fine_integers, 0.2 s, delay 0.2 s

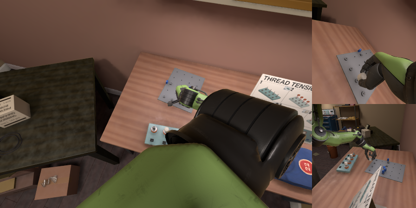R 322 -405 82, -6 -9 -99, 81 -58 0, 18, tips 15 31 124, 23 64 126, 7 63 126, -10 43 55. Base. Head -40 62. Camera 99 -42 785, 36 -30 -88, -64 -77 0
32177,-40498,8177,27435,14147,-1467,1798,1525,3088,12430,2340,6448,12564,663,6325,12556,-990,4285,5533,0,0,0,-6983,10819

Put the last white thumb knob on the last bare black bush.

31283,-34162,9116,25109,17783,-1306,304,1623,4202,12125,2248,5869,12421,555,5781,12297,-987,4247,5566,-3,0,3,-6968,10819
